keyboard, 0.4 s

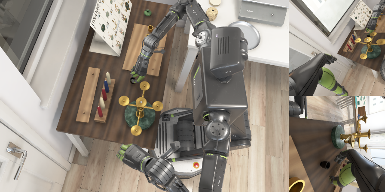R 7 1366 738, -58 81 1, 12 10 -99, 48, tips 15 15 125, 24 79 125, 7 78 125, -10 40 66, -21 39 60. L 23 1049 209, 0 100 0, 76 0 -65, 96, tips 15 12 123, 21 -106 124, 4 -106 125, -13 -107 122, -28 -104 102. Base. Camera 1448, 4 91 41, 100 -5 0

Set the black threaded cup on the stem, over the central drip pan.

R> a2 f1 s2 q1 l16 x1
